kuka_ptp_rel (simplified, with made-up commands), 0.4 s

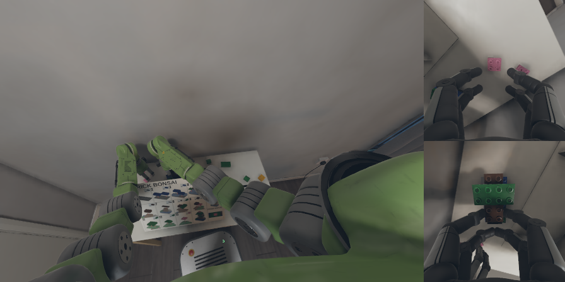R joints -33 30 17 38 147 101 -11, 535 92 109, 3 -1 -100, -97 -23 -2, 25, tips 18 -20 146, 18 20 146, -18 5 141, -18 -5 141. L joints 6 28 7 46 151 97 4, 580 250 56, 0 -1 -100, 77 64 -1, 43, tips 18 30 146, 18 -30 146, -18 -30 146, -18 30 146. Torso joints 833. Base. Camera 105 -19 911, 57 -17 -81, -29 -96 0

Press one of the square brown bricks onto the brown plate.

R: PTP_REL {A1 0.00, A2 0.31, A3 -0.34, A4 -0.26, A5 0.17, A6 -0.37, A7 0.17}
R: GRIP(20.1)
R: SET_thumb({thumb_x 0.7, thumb_y -31.9, thumb_z 14.8})
R: SET_index({index_x 0.0, index_y 42.1, index_z 23.7})
R: SET_middle({middle_x 0.0, middle_y 23.8, middle_z 15.5})
R: SET_ring({ring_x 0.0, ring_y -24.3, ring_z 15.9})
L: PTP_REL {A1 -0.08, A2 2.27, A3 -2.57, A4 -2.93, A5 1.78, A6 -4.21, A7 1.83}
L: GRIP(34.2)
L: SET_thumb({thumb_x 0.0, thumb_y -4.9, thumb_z 0.5})
L: SET_index({index_x 0.0, index_y 3.8, index_z 0.1})
L: SET_middle({middle_x 0.0, middle_y 5.2, middle_z -0.2})
L: SET_ring({ring_x 0.0, ring_y -3.7, ring_z -0.1})
